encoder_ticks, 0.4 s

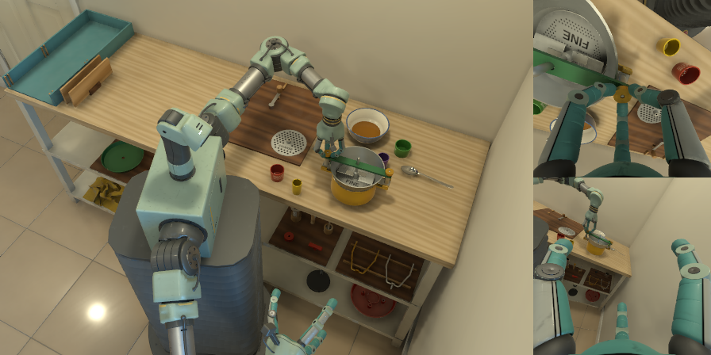R joints 23 61 30 108 -76 98 -148, 380 -344 397, 37 92 -10, 93 -37 -4, 142, tips 0 -82 147, 71 41 147, -71 41 147. L joints 113 65 -108 118 -114 106 -127, 411 341 155, 0 0 -100, -80 -59 0, 21, tips 0 18 147, 16 -9 147, -16 -9 146. Torso joints 352. Base. Camera 358 -790 1421, -9 62 -78, 99 12 -2
2305,2743,2390,3273,1181,3162,366,142,0,-82,147,71,41,147,-71,41,147,3333,2793,814,3387,746,3259,606,21,0,18,147,16,-9,147,-16,-9,146,352,0,0,2048

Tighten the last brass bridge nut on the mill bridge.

2305,2743,2391,3274,1181,3162,366,142,0,-82,147,71,41,147,-71,41,147,3365,2789,773,3389,764,3235,188,6,0,8,143,6,0,141,-6,-3,141,353,0,0,2048
